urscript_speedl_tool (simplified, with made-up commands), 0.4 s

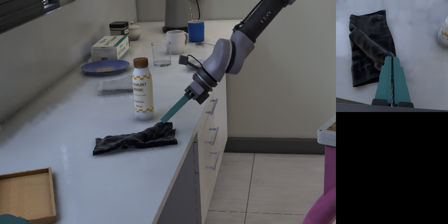R -40 529 1470, -74 67 -6, 10 21 97, 2. Camera 1394, -2 33 94, 100 6 0

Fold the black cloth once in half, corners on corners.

speedl(in_tool([0.001, -0.004, 0.001, 0.00, 0.00, 0.00]), a=5)
rq_move(255)
